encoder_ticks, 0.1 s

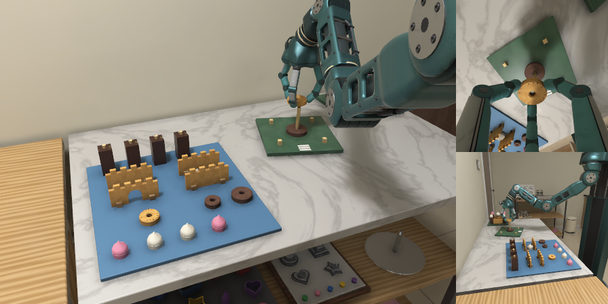R joints 36 48 75 22 -89 152, 570 -300 118, 0 1 -100, -100 1 0, 45, tips 0 -30 152, 27 16 152, -27 16 152. Torso joints 550. Base. Camera -66 398 514, 69 -51 -52, -60 -80 0
2454,2599,2903,2302,1031,3772,45,0,-30,152,27,16,152,-27,16,152,550,0,0,2048

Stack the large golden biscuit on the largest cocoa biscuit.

2461,2598,2902,2297,1034,3772,31,0,-22,150,18,10,148,-17,10,148,550,0,0,2048
